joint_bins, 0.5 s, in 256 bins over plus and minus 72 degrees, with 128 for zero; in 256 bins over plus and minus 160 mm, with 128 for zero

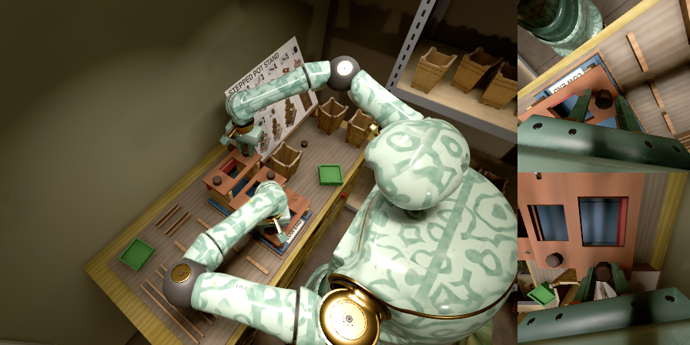R joints 121 9 -123 70 147 -86 152, 572 -72 998, 0 0 -100, 98 22 0, 29. L joints 96 28 -100 125 111 -98 82, 357 78 900, 0 0 -100, 71 71 0, 43. Torso joints 296. Base. Camera 148 371 1739, 37 -44 -82, -79 -61 -3

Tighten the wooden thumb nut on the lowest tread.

131 127 123 128 132 131 150 101 128 128 128 128 128 128 128 101 128 128 128 128
